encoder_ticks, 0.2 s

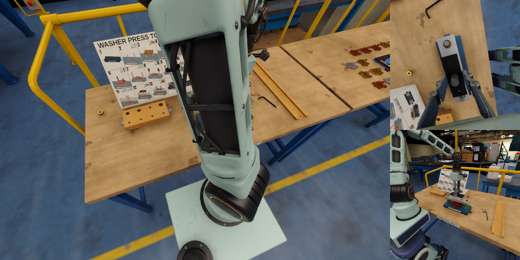R joints -37 21 -75 120 25 56 38, 368 -176 164, 0 0 -100, -100 -1 0, 43. Torso joints 383. Base. Camera -15 111 625, 50 -18 -85, -34 -94 0
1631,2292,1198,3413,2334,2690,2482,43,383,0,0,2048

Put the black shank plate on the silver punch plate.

1635,2296,1203,3416,2337,2687,2480,34,384,0,0,2048
